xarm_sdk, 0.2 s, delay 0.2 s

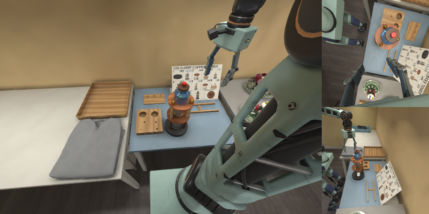R 389 -133 476, -1 0 -100, 89 46 -1, 81. Base. Camera -3 129 764, 64 -5 -76, -8 -100 0
arm.set_servo_cartesian([389.2, -133.2, 476.3, -179.6, -0.1, 117.6])
arm.set_gripper_position(496)
base.move(0.0, 0.0, 0.0)

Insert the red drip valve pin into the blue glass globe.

arm.set_servo_cartesian([386.8, -138.0, 476.3, -179.3, 0.1, 117.5])
base.move(0.0, -0.2, 0.0)
